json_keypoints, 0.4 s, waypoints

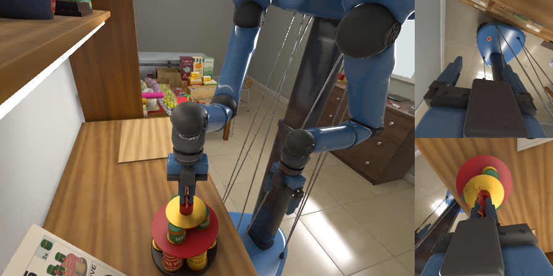R 476 166 222, 2 5 -100, 93 -37 0, 13. L 165 216 131, 0 0 -100, 0 -100 0, 94. Base. Camera 629 516 645, -42 -74 -53, -89 45 8
{"right": {"points": [473.5, 159.6, 342.3, 460.8, 171.6, 222.4, 491.1, 159.4, 222.5]}, "left": {"points": [165.4, 216.0, 250.7, 165.6, 159.0, 130.7, 165.4, 273.0, 130.7]}, "base": [0.0, 0.0, 0.000]}

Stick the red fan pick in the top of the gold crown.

{"right": {"points": [472.5, 158.4, 340.2, 453.8, 174.4, 220.3, 498.1, 156.6, 220.6]}, "left": {"points": [165.0, 215.8, 250.3, 165.2, 158.7, 130.3, 165.0, 272.7, 130.3]}, "base": [0.2, -0.1, 0.000]}
